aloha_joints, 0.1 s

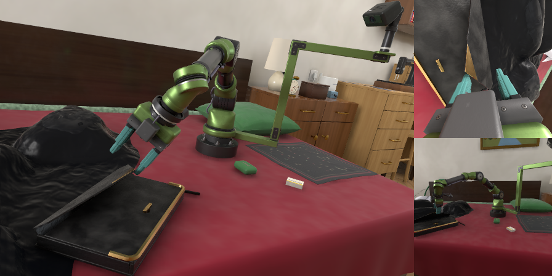R joints -7 52 -6 56 -54 88 -18, 571 -78 134, 4 -52 -85, 5 -85 53, 60. Camera 1112 214 382, -93 -22 -28, -27 95 15
[-0.116, 0.903, -0.108, 0.976, -0.939, 1.533, -0.317, 0.64]

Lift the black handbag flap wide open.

[-0.072, 0.891, -0.119, 0.938, -0.939, 1.556, -0.393, 0.63]
